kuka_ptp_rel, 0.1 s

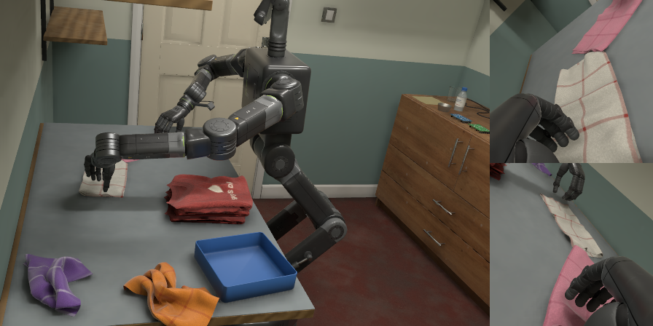R joints 48 65 -77 138 19 -40 47, 350 -111 33, 22 21 -95, 68 66 30, 48, tips 15 15 124, 21 78 125, 3 78 126, -12 79 122, -27 81 109. L joints 75 41 -74 46 125 -75 -85, 587 283 45, 3 -18 -98, -18 97 -18, 38, tips 15 -20 125, 21 -73 125, 4 -73 125, -12 -74 122, -28 -76 109. Torso joints 275. Base. Camera 586 1742 784, -26 -88 -40, -96 23 13

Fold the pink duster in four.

R: PTP_REL {A1 -0.26, A2 1.15, A3 0.08, A4 0.41, A5 0.02, A6 0.77, A7 -0.05}
R: GRIP(48.4)
L: PTP_REL {A1 0.00, A2 -0.02, A3 0.00, A4 -0.05, A5 0.00, A6 -0.02, A7 -0.02}
